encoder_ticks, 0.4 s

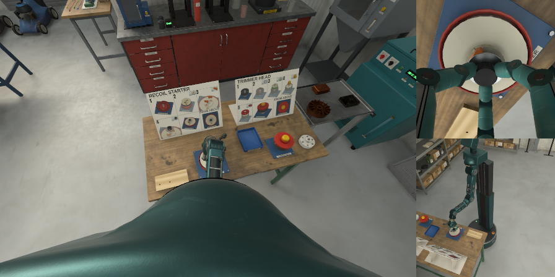R joints -1 7 85 12 -54 161, 487 25 82, -1 0 -100, -96 -28 1, 22, tips 0 -21 151, 17 10 152, -14 8 151. Torso joints 838. Base. Camera 98 7 918, 51 4 -86, 9 -100 0
2039,2130,3016,2189,1430,3877,22,0,-21,151,17,10,152,-14,8,151,838,0,0,2048

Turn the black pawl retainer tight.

2040,2132,3019,2179,1433,3893,25,0,-23,152,19,11,152,-16,8,151,838,0,0,2048
